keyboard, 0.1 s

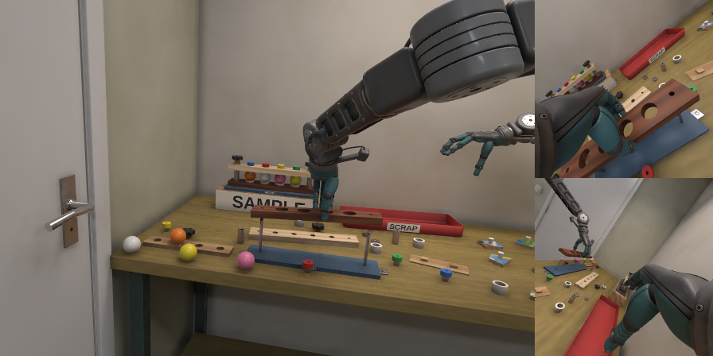R 620 166 1132, -50 87 0, -87 -50 3, 96, tips 15 -12 123, 21 106 124, 4 106 125, -13 107 122. L 158 265 852, 0 100 -2, -20 -2 -98, 48, tips 15 -15 124, 21 -77 125, 4 -77 125, -12 -77 122. Base. Camera 1263, 1 22 98, 100 -6 0

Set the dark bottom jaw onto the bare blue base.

L> a1 f1 x15
